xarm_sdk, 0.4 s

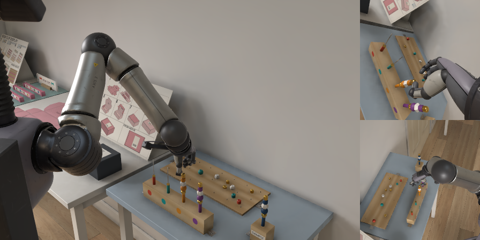R 322 -368 156, 0 0 -100, 98 -20 0, 16, tips 14 19 91, 14 57 91, 6 37 60, -8 34 53. Base. Camera -625 -527 764, 90 16 -41, 17 -99 -1
arm.set_servo_cartesian([322.5, -368.2, 156.0, -179.9, -0.1, 78.2])
arm.set_gripper_position(166)
arm.move_thumb(13.9, 18.6, 90.9)
arm.move_index(14.2, 57.3, 91.3)
arm.move_middle(5.7, 36.5, 60.1)
arm.move_ring(-8.1, 33.7, 53.4)
base.move(0.0, 0.0, 0.0)

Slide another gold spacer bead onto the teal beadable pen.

arm.set_servo_cartesian([400.5, -349.8, 148.2, -179.9, -0.1, 95.2])
arm.set_gripper_position(197)
arm.move_thumb(13.5, 17.4, 90.9)
arm.move_index(13.4, 61.2, 90.9)
arm.move_middle(5.7, 36.5, 62.1)
arm.move_ring(-8.1, 33.8, 54.5)
